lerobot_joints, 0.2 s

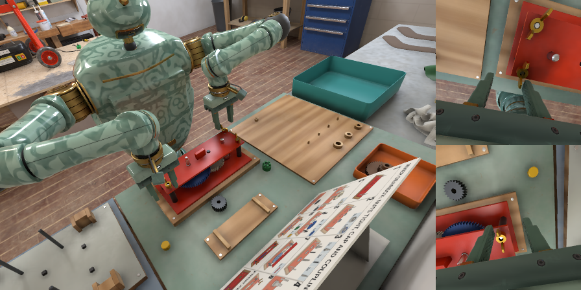R joints 113 41 -94 115 -117 108 39, 462 -155 110, 0 0 -100, 0 -100 0, 50. L joints 120 45 -98 138 -110 100 61, 352 152 110, 1 0 -100, 0 -100 0, 50. Torso joints 228. Base. Camera 878 -236 585, -63 41 -66, 63 76 -12
{"right_j1.pos": 112.9, "right_j2.pos": 40.7, "right_j3.pos": -94.0, "right_j4.pos": 114.8, "right_j5.pos": -116.9, "right_j6.pos": 108.2, "right_j7.pos": 39.0, "right_grip.pos": 45, "left_j1.pos": 120.2, "left_j2.pos": 44.6, "left_j3.pos": -98.2, "left_j4.pos": 138.5, "left_j5.pos": -110.4, "left_j6.pos": 100.4, "left_j7.pos": 61.2, "left_grip.pos": 45, "t1.pos": 227.8, "forward.pos": 0.0, "left.pos": 0.0, "turn_left.pos": 0.0}

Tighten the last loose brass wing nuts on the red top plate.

{"right_j1.pos": 113.7, "right_j2.pos": 44.9, "right_j3.pos": -94.6, "right_j4.pos": 116.8, "right_j5.pos": -116.8, "right_j6.pos": 108.4, "right_j7.pos": 36.7, "right_grip.pos": 45, "left_j1.pos": 121.4, "left_j2.pos": 49.8, "left_j3.pos": -99.5, "left_j4.pos": 139.0, "left_j5.pos": -110.5, "left_j6.pos": 101.4, "left_j7.pos": 56.0, "left_grip.pos": 45, "t1.pos": 227.9, "forward.pos": 0.1, "left.pos": -0.2, "turn_left.pos": 0.0}
